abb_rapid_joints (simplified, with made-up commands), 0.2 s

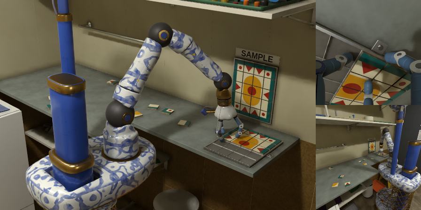R joints 5 27 -24 110 15 38 -41, 482 -201 25, 12 -9 -99, 99 9 11, 65, tips 0 -40 146, 36 20 146, -36 21 146. Torso joints 513. Base. Camera -816 -1154 838, 63 67 -39, 73 -68 1
MoveAbsJ [5.0,27.1,-24.0,109.7,14.6,37.7,-41.4], v10, fine, tool0;
g_MoveTo 65.3;
Set_thumb [0.0,-39.8,146.2];
Set_index [35.5,20.2,146.1];
Set_middle [-35.7,20.8,146.3];
Set_torso [512.7];
Set_base [0.0,0.0,0.0];

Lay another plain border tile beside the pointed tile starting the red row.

MoveAbsJ [4.9,26.7,-24.2,109.7,14.4,38.2,-41.3], v20, fine, tool0;
g_MoveTo 66.7;
Set_thumb [0.0,-41.8,146.2];
Set_index [36.1,20.5,145.7];
Set_middle [-36.7,20.8,146.3];
